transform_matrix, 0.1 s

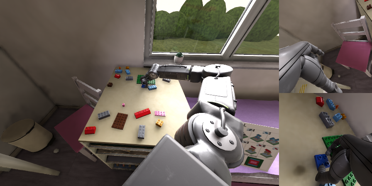R 511 -488 829, 1 0 -100, 97 -24 1, 16, tips 14 19 91, 14 58 92, 5 37 59, -8 34 52, -18 33 47. L 510 249 1121, 0 0 -100, -92 39 0, 61, tips 13 11 103, 13 -89 104, 5 -36 63, -8 -34 56, -18 -33 50. Base. Head -44 43. Camera 113 -58 1297, 53 -51 -68, -69 -72 0
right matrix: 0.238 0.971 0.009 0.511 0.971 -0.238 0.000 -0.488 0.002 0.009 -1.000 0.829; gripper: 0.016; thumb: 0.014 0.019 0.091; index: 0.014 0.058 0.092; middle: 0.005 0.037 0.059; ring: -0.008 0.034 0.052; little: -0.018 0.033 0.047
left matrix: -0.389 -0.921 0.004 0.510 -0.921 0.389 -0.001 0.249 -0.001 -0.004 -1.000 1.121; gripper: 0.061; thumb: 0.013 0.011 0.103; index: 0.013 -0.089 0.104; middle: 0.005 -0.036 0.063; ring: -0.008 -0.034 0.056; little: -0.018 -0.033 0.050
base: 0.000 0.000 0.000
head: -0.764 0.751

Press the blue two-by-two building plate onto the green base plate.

right matrix: 0.146 0.989 0.008 0.540 0.989 -0.146 0.001 -0.532 0.002 0.007 -1.000 0.845; gripper: 0.001; thumb: 0.014 0.023 0.090; index: 0.015 0.052 0.090; middle: 0.005 0.037 0.057; ring: -0.008 0.034 0.051; little: -0.018 0.033 0.045
left matrix: -0.389 -0.921 0.003 0.510 -0.921 0.389 -0.001 0.249 0.000 -0.003 -1.000 1.121; thumb: 0.013 0.010 0.103; index: 0.014 -0.089 0.104; middle: 0.005 -0.037 0.063; ring: -0.009 -0.034 0.056; little: -0.018 -0.033 0.051
